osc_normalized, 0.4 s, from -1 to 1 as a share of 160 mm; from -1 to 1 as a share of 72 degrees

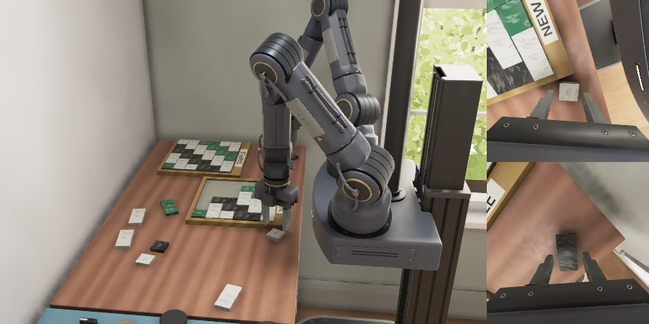R 275 -446 41, 0 0 -100, -67 -74 0, 52. L 277 70 43, 0 0 -100, -90 44 0, 52. Base. Camera 189 1340 864, 12 -89 -44, -99 -13 -2

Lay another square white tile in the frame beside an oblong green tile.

[0.000, 0.000, 0.000, 0.000, 0.000, 0.000, 0.06, 0.001, 0.009, -0.002, 0.000, -0.003, 0.008, 0.06, 0.000, 0.000, 0.000]
